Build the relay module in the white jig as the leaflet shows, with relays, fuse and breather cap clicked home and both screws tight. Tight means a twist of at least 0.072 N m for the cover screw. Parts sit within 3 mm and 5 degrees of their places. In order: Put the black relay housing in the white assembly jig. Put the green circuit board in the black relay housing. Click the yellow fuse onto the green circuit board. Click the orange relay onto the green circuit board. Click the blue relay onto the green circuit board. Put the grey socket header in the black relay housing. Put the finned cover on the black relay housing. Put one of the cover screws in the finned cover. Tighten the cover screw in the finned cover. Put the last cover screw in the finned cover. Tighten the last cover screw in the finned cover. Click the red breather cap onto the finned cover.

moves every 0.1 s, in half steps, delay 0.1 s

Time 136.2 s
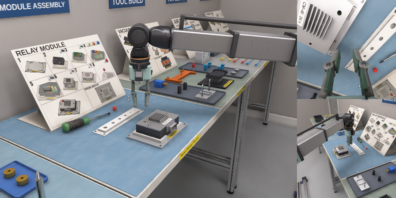C522 R491589475501600500402501479027e515535475

R479500576500376500500
R479502576500378500500
R479502576498378500500
R479502576498378500500
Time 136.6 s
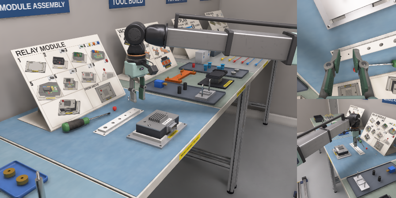C522 R488589487500600500436500423027e512535486

R479502576500376500500
R479502576500376500500
R479502576500376500500
R479504576500378500500
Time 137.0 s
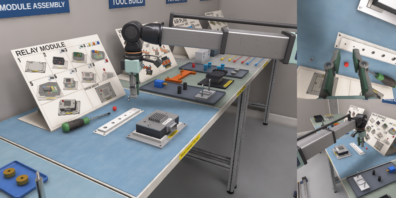C522 R485590497500600500490500401027e509535494

R479504576500378500500
R479504576500378502500
R479504576500378502500
R479506576500378500500
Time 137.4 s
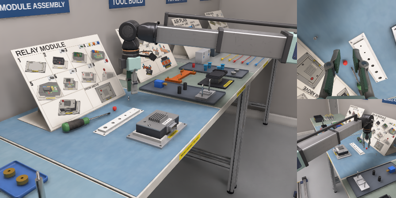C522 R481590511500600500560500420027e505536507

R479508576500380500500
R479510574500392500500
R482512569500408500500
R485512556500432500500
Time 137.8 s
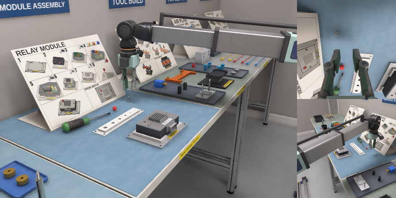C522 R478592523500600500596500471027e501537518

R488510541500456500500
R493508526500476502500
R497504513
hold
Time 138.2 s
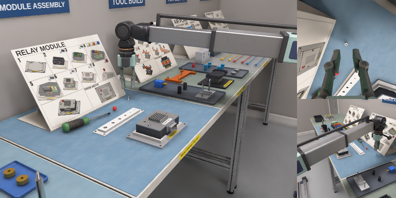C522 R476593529500600499600500495027e500538523

hold
hold
R500508500
R500518500
R500534500
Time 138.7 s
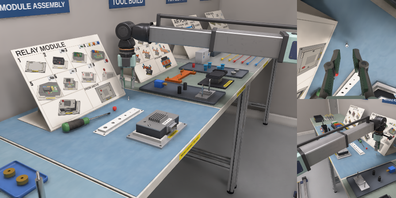C522 R476594530499600500600501497027e500539523

R500548500
R500550500
R500546500
R500534500
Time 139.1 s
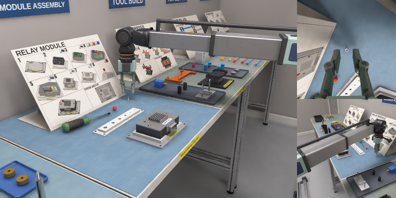C522 R476600530500600500600500497027e500545523

R500524500
hold
hold
hold
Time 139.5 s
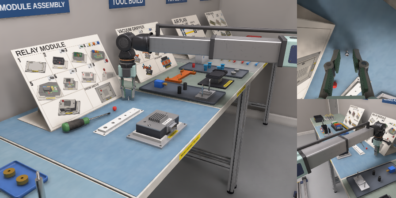C522 R476604530500600500600500497027e500548523

R500500500502500500473
hold
hold
hold
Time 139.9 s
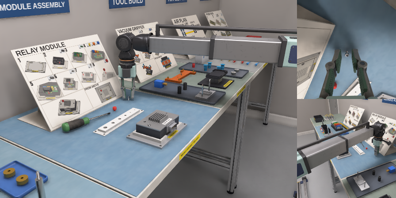C522 R476604530500600500600500497008e500548523

hold
hold
hold
hold
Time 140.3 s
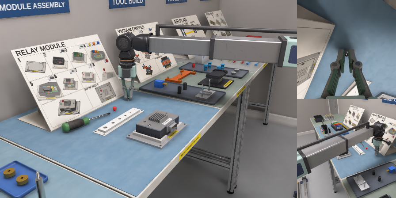C522 R476604530500600501600500497008e500548523

R503492495500498500500
R508482488500494500500
R518466470500482500500
R532456448500466500500
R549450422500446498500
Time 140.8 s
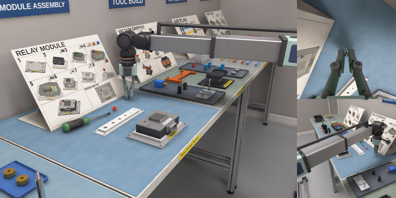C522 R478600526500600501600500505008e503544519

R564450399500430498500
R575456380498416498500
R583464368498410500500
R584474366498406500500
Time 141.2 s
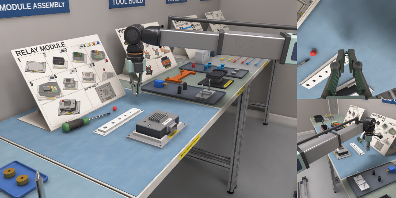C522 R489593508500600500589500545008e513538504

R586480363500406500500
R586484363500404500500
R586488363500406498500
R581496372500414498500
